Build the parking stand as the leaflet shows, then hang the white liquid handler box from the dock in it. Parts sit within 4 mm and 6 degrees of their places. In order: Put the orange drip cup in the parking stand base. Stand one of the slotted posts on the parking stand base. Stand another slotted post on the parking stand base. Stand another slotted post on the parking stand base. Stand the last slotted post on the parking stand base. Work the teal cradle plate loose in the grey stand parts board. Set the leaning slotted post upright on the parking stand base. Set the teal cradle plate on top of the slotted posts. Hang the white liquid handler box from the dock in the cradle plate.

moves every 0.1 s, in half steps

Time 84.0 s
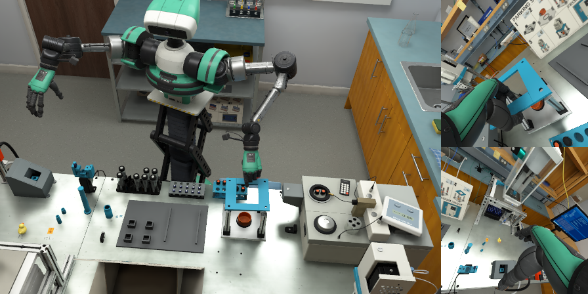C544 R349741546500600500458500409096t515488623i521606624m504606625r487607622l472604602e343737639 L537818526506600493502507600014t515474624i516434626m507455562r490457556l478458551e576738620

L504504501492502506500
L503506503493502505500
L501504501495502503500
L501502501495502503500
L501500501
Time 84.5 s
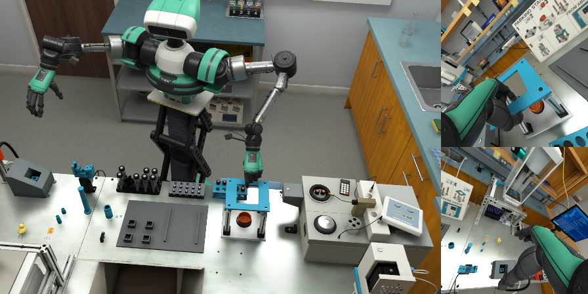C544 R349741545500600500458500409096t515488623i521606624m504606625r487607622l472604602e343737639 L538819526502599488504512599014t515474624i516434626m507455562r490457556l478458551e577738623

L501500501497502500500
hold
L500498500
hold
hold
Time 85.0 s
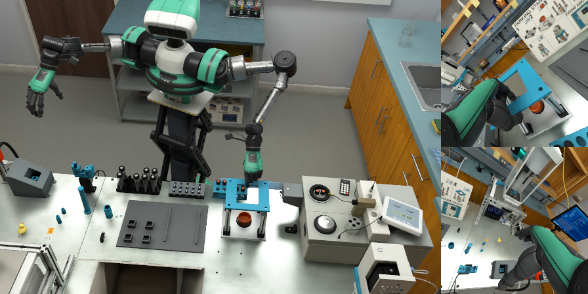C544 R349741545500600500458500409096t515488623i521606624m504606625r487607622l472604602e343737639 L538819526502599487505513599014t516474624i516434626m507455562r490457556l478458551e577738623

L497486500500500500500
L493472499503500500500
L474470499504498498500
L453476496
L427484494501500499500
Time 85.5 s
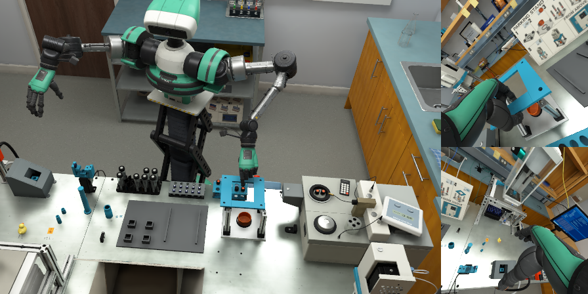C544 R349741546500600499458500409096t515488623i521606624m504606625r487607622l472604602e343737639 L531814525503599490504510599014t516474624i516434626m507455562r490457556l478458551e576737621

L410492493
L399496490
L395496489
L390498491
L392498492
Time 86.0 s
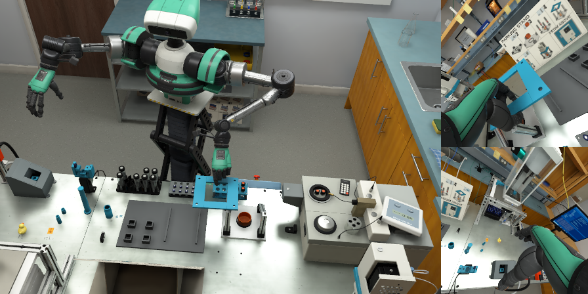C544 R349741545500600500458500409096t515488623i521606624m504606625r487607622l472604602e343737639 L503813523503599490504510599014t516474624i516434626m507455562r490457556l478458551e574748602

L393496491
L396500491
L403524492
L419550492e445548435
L446578492
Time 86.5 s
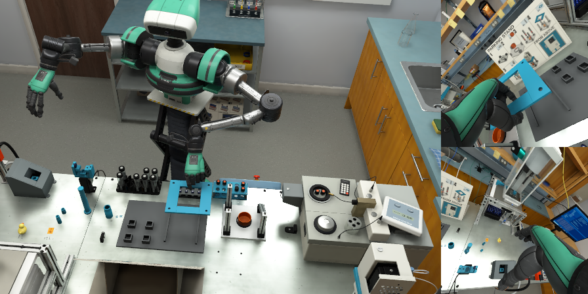C544 R348741545500600500458500409096t515488623i521606624m504606625r487607622l472604602e343737639 L479820520503599490504509599014t516474624i516434626m507455562r490457556l478458551e560763580

L470594492
L483604495
L486604495
L486600495
L487592497
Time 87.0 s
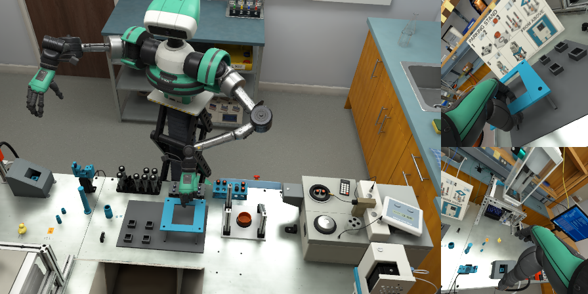C544 R349741545500600500458500409096t515488623i521606624m504606625r487607622l472604602e343738639 L473847518503599490504510599009t516471623i517439625m507455562r490457556l478458551e551775575

L490578496t503482495i503523491
L496564499i501513495
L500548500t500493499i500506498
L501534501
L501520501500502500500t500491498i501508498e494502498
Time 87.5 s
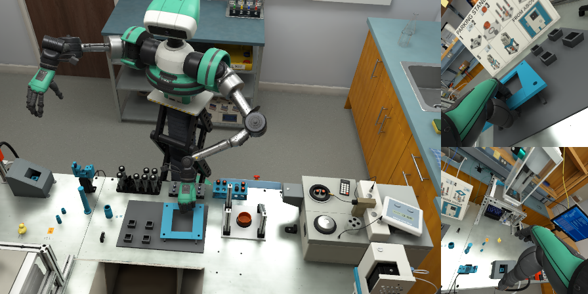C544 R349741546500600499458500409096t515488623i521606624m504606625r487607622l472604602e343738639 L472861518503599490504510599000t517462622i517450622m507455562r490457556l478458551e547782574

L501512499t501490497i502509497
L501504499500500500500t501489497i502510496
Li502511496
Lt501488496
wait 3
L500502500
